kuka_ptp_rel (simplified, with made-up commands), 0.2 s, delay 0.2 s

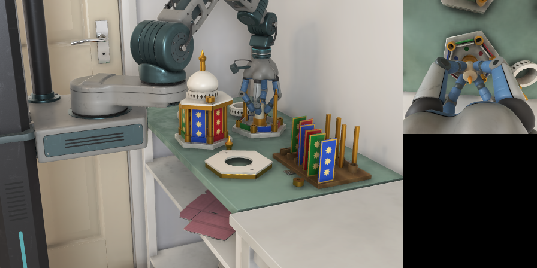R joints 33 -65 46 84 0 50 -19, 586 151 834, 0 0 -100, 64 77 0, 25, tips 0 -22 157, 23 0 157, 0 22 157, -21 0 157. Torso joints 583. Base. Camera -173 -1286 1304, 34 88 -33, 93 -37 -1

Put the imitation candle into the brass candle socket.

PTP_REL {A1 -0.02, A2 0.01, A3 -0.36, A4 0.02, A5 0.00, A6 0.34, A7 0.01}
GRIP(26.4)
SET_thumb({thumb_x 0.0, thumb_y -6.7, thumb_z 2.1})
SET_index({index_x 9.6, index_y 0.0, index_z 3.5})
SET_middle({middle_x 0.0, middle_y 11.0, middle_z 4.4})
SET_ring({ring_x -10.6, ring_y 0.0, ring_z 4.5})
